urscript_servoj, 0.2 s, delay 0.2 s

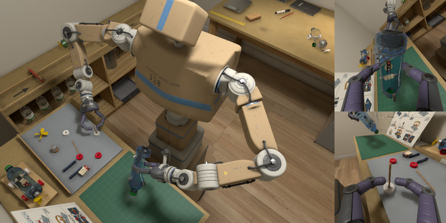R joints 63 80 -124 115 22 15 143, 344 -267 50, 56 74 -39, 80 -60 0, 17, tips 0 -17 130, 0 17 131. L joints 74 49 -83 104 -34 22 109, 407 75 162, 5 -88 -46, -75 27 -61, 44, tips 0 32 145, 0 -29 146. Torso joints 538. Base. Camera 710 410 1087, -50 -34 -79, -56 83 0
servoj([1.1032, 1.3933, -2.1561, 2.0042, 0.3888, 0.2567, 2.4934]) # right
rq_move(220) # right
set_thumb([0.000, -0.017, 0.130]) # right
set_index([0.000, 0.017, 0.131]) # right
servoj([1.2828, 0.8485, -1.4413, 1.8075, -0.5874, 0.3759, 1.9018]) # left
rq_move(165) # left
set_thumb([0.000, 0.032, 0.145]) # left
set_index([0.000, -0.029, 0.146]) # left
set_torso([0.538])
set_base([0.000, 0.000, 0.0000])

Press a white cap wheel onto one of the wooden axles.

servoj([1.1643, 1.4712, -2.1155, 2.0906, 0.2896, 0.2379, 2.5034]) # right
rq_move(194) # left
set_thumb([0.000, 0.016, 0.141]) # left
set_index([0.000, -0.005, 0.139]) # left
